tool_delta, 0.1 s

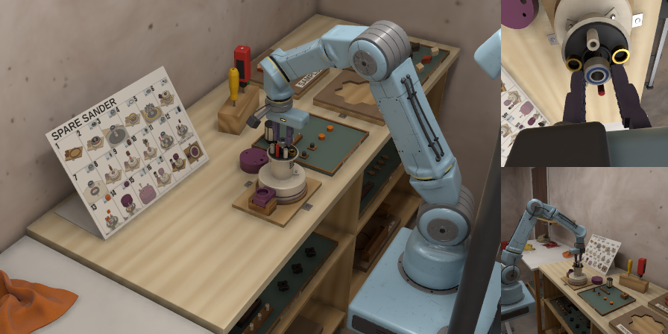R 63 948 1415, 0 100 0, 84 0 -54, 26. Base. Camera 1948, -1 60 80, 100 1 0

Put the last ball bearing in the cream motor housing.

R501501505500500500474
